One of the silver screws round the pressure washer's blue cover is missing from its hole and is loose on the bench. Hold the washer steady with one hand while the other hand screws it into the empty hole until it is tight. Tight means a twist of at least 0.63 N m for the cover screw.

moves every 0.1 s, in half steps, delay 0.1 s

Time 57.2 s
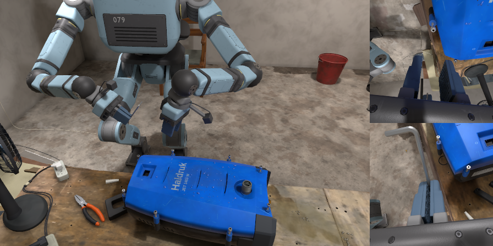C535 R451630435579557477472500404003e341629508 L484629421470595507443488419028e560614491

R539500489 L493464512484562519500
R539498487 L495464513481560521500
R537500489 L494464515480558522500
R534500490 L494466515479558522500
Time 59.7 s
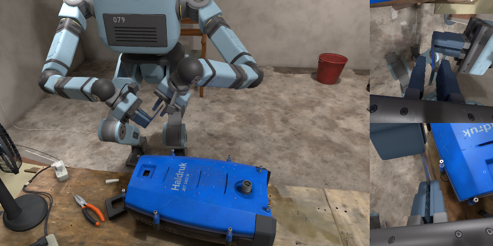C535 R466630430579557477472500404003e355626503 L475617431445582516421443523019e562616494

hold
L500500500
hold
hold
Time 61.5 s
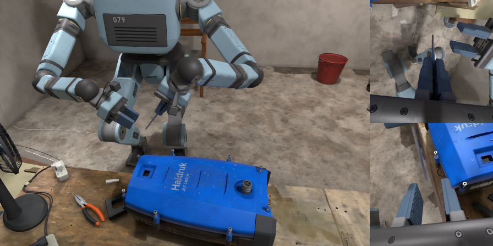C535 R452632428585548479475500403030e345632509 L476617430448584514415447507004e562614492

R474592451492492471500e550550532 L509502482527442474500
R478584457494492476500e553532519 L509500482525440473500e486490486
R487576461495496485500 L508502484523438475500
R507566466498498493500 L508502484521436474500
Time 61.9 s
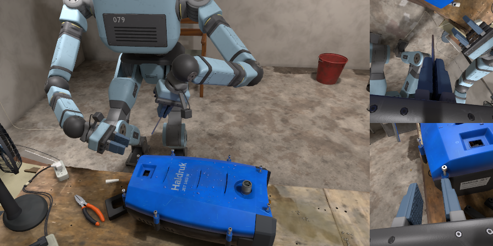C535 R446651418594529483482500402030e357640514 L478618426460591511415468459004e559612489

R527548474 L509502482518434475500e498472484
R538532480 L509502482516434476500e504464484
R539522489 L511502483513434477500
R533512493 L510504485513432477500e499474487
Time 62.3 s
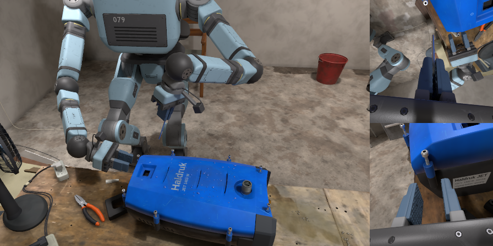C535 R452661413595527484483501401030e368637510 L480618422473596507443490419004e558606486

R526506495 L508506484511432478500e501468486
R519504497 L508508484506432479500
R511504498 L507512488504430480500e495480490
R505502498498500499470 L506514491502432479500e499476491
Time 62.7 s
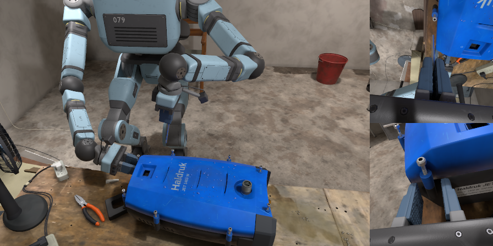C535 R457662412595528483483500402030e372636509 L482620418487599503491502400004e558600483

L507514494501436481500e497484492
L503512497499448487500
L503510499499464491500
R500500500 L502506501500480496500
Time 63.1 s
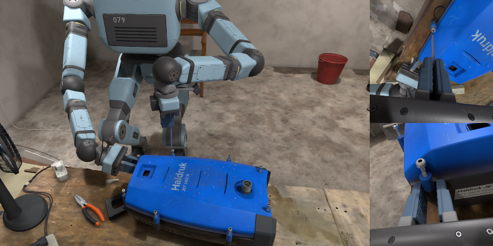C535 R458663411595527483483500401015e372636509 L483623417498600500535501406004e557598482

L500502500499492497500
hold
hold
hold
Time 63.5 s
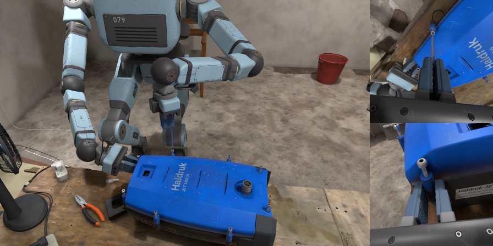C535 R458663411595527483483500401015e372636509 L483623417500600500541500409004e557598482

L500506500
L500510500
L500514500500498500500
L500514500
L500510500
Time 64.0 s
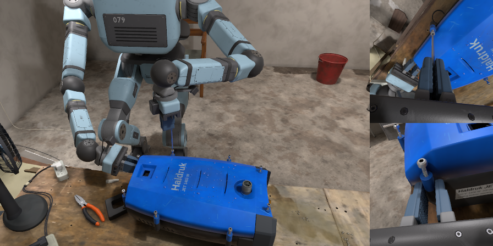C535 R458663411595527483483500401015e372636509 L483626417500600500541500409004e557600482

L502506501
L502504501
L502506501
hold
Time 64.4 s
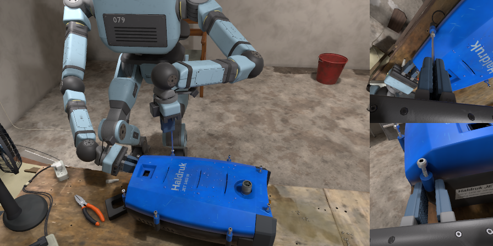C535 R458663411595527483483500401015e372636509 L483627417500600500541500409004e557600482

L500502500
hold
hold
hold
L502500501500506500500
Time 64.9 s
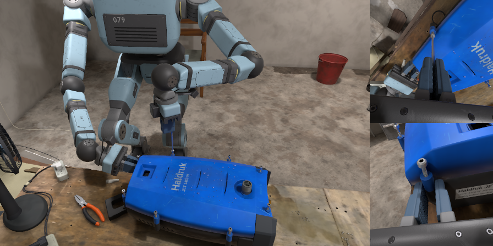C535 R458663411595527483483500402015e372636509 L483628417500600500541500409004e557600482

L501502503500538500500
L500502506500574500500
L499502508501588498500
L500502511501592498500
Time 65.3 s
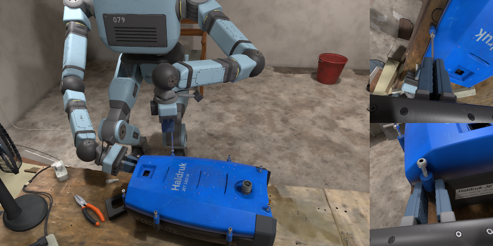C535 R458663411595527483483500402015e372636509 L483628418500600500498500400004e558598482

L505502510500594500500
L505502510500596500500
L507502509500594500500
L508502507500594500500
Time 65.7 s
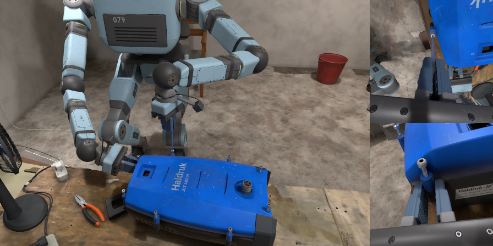C535 R458663411595527483483500402015e372636509 L484628420500600500434500425004e561595483

L509502506501594498500
L509502506501594498500e509492504
L509502504500594500500e509494504
L510502502500588500500
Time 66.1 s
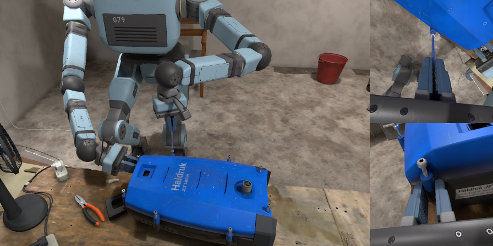C535 R458663411595527483483500402015e372636509 L486628421500600500401500485004e564592483

L506502500500556500500
hold
hold
hold
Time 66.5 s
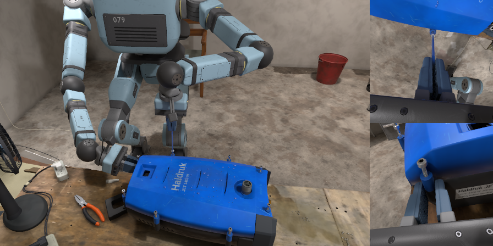C535 R458663411595527483483500402015e372636509 L486628421500600500400500509004e565591484

L500500500500502500520
hold
hold
hold
L500500500
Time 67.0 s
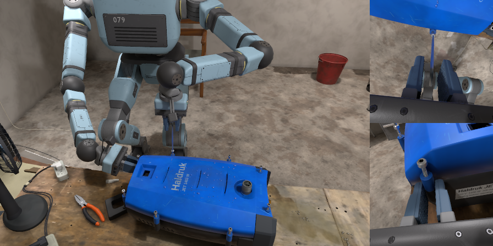C535 R458663411595527483483500402015e372636509 L486628421500600500400500509024e565591484

hold
L500500500500474500529
L500500500500426500500
L500500500500394500500
L500500500500386500500
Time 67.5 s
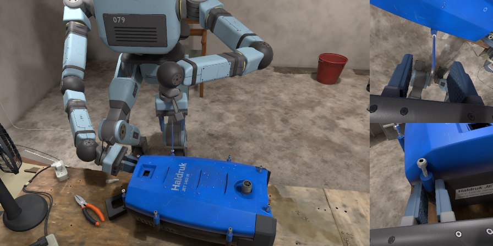C535 R458663411595527483483500402015e372636509 L487628421500600500404500473053e564593484

L500500500500384500500
L500498500500382500500
L500500500500382500500
L500500500500384500500e492526505
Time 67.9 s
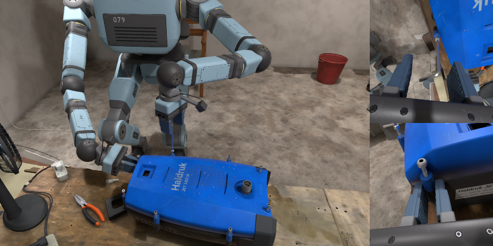C535 R458663411595527483483500402015e372636509 L487628421500600500461500408053e563596484

L500500500500384500500
L500502500500384500500
L500500500500384500500
L499500502500382500500e499506502
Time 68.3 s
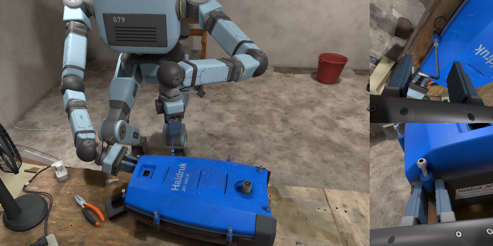C535 R458663411595527483483500402015e372636509 L487628421500600500548500412053e561601485

L499500502498384499500e503496499
L500498500498384499500
L500500500500410500460
L500500500500458500460
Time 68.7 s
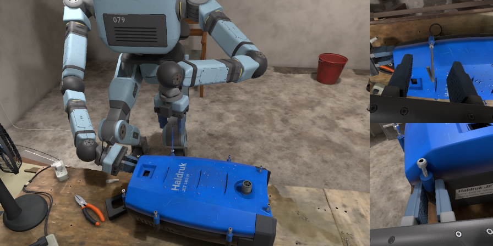C535 R458663411595527483483500402015e372636509 L486628422500600500598500480053e561603485

L500500500500490500460
L500500500500500500464
hold
hold
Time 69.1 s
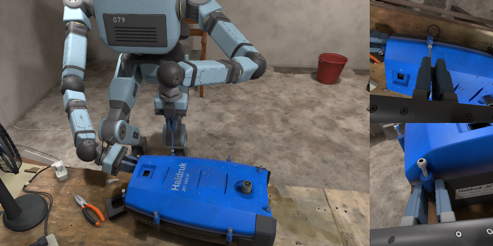C535 R458663411595527483483500402015e372636509 L486628422500600500600500491004e561603485

L503502499500524500500
L507502498500566500500
L510504495500596500500
L508504495500604500500
